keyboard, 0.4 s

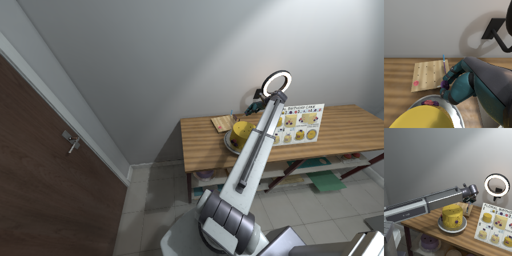R 410 598 747, -56 82 -12, 20 28 94, 20, tips 16 29 122, 24 64 123, 6 64 123, -8 29 64, -17 31 56. Base. Camera 1655, 0 71 71, 100 0 0

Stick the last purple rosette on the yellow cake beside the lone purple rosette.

> d78 f5 s66 k6 e11 j18 x15
